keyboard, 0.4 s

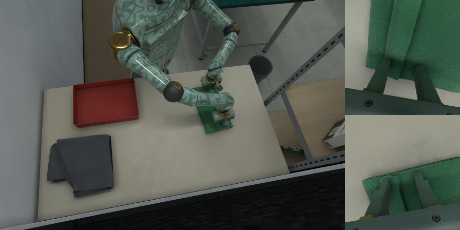R 347 1111 387, 15 94 -31, -97 7 -25, 38. L 288 1114 636, 7 100 2, -97 7 -24, 38. Base. Camera 1136, 5 93 37, 100 -6 0

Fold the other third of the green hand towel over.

R> d7 w2 j1 z15 L> d7 w2 j1 z15
